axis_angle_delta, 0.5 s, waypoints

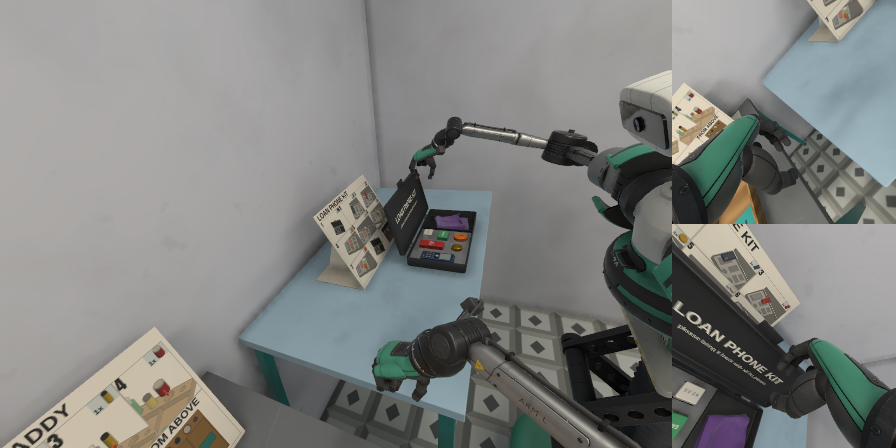R 603 -510 260, 5 -27 -96, 100 -6 7, 34, tips 15 22 124, 24 71 125, 6 72 125, -10 40 66, -22 39 60. L 468 301 134, -1 1 -100, -97 26 1, 34, tips 15 -22 124, 24 -72 126, 6 -71 125, -10 -40 66, -21 -39 59. Base. Camera 346 658 669, 45 -77 -44, -89 -44 -15

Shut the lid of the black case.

right position: 8.5 5.6 0.6; rotation: -0.93 0.29 0.21 15.0; gripper: 3.4; thumb: 0.0 0.0 0.0; index: 0.0 0.1 0.0; middle: 0.0 0.0 0.0; ring: 0.0 0.0 0.0; little: 0.0 0.0 0.0
left position: 0.1 0.0 0.0; rotation: -0.46 0.71 -0.53 0.2; gripper: 3.5; thumb: 0.0 0.0 0.0; index: 0.0 0.0 0.0; middle: 0.0 -0.1 0.0; ring: 0.0 0.0 -0.1; little: 0.0 0.0 -0.1
base: 0.0 0.0 0.0
